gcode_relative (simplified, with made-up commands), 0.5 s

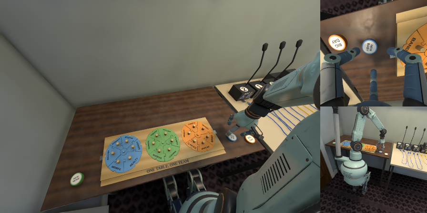R 246 -253 846, 0 0 -100, 67 75 0, 72, tips 0 -44 147, 38 22 147, -39 22 146. Base. Head -13 50. Camera 65 193 1367, 63 -14 -76, -22 -98 0

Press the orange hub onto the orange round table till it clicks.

G91 G1 X-40.4 Y-83.5 Z-5.2 A0.0 B-0.3 C-6.7 S72.5
